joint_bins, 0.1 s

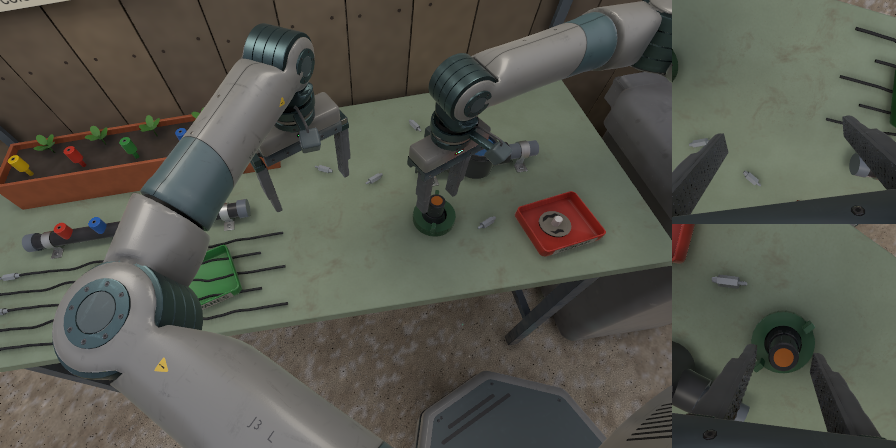R joints 86 22 -87 106 87 -92 84, 552 -41 81, 0 0 -100, 0 100 0, 60. L joints 91 32 -82 90 -89 98 -122, 660 171 158, 0 0 -100, 0 100 0, 128. Torso joints 661. Base. Camera 250 300 706, 49 -20 -85, -50 -86 -9

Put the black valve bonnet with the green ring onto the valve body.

127 128 127 127 127 129 128 119 128 128 128 128 128 128 128 255 128 128 128 128
